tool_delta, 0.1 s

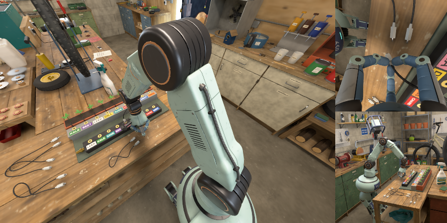R -144 585 315, 10 97 -23, -39 25 88, 8, tips 0 -13 131, 10 5 132, -10 5 132. Base. Camera 1509, 0 78 63, 100 0 0

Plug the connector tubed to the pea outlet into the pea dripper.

R500494478500500500492t500506497i490496493m510495492 B500500500
